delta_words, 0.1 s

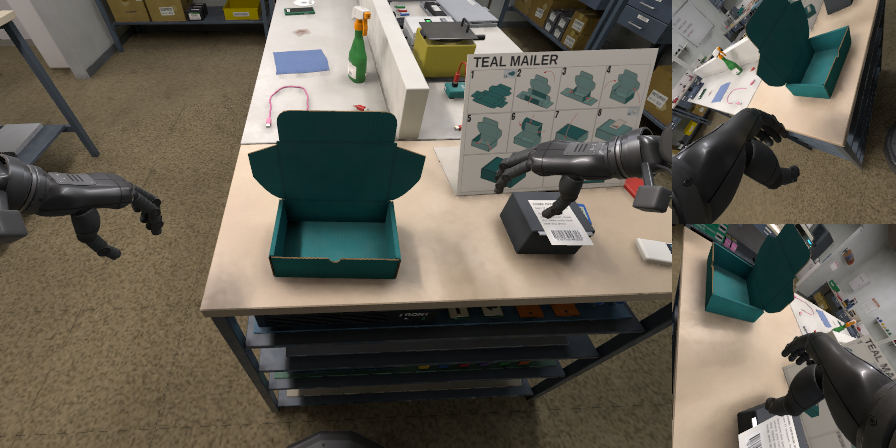R 330 397 406, -4 98 18, -79 -14 60, 71, tips 15 4 124, 21 90 125, 4 90 125, -12 90 121, -27 91 108. L -306 389 309, 0 100 0, -64 0 -77, 48, tips 15 -15 124, 21 -78 125, 4 -78 125, -12 -79 122, -27 -81 109. Base. Head 0 48. Camera 542, 0 75 66, 100 0 0

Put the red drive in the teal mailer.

R right 2 tipaway 0 open 1i500501500m500500500r500500500l500500500 L right 2 up 1 tipaway 0 close 1t500500500i500500500m500499500r500500500l500500500 B510451540
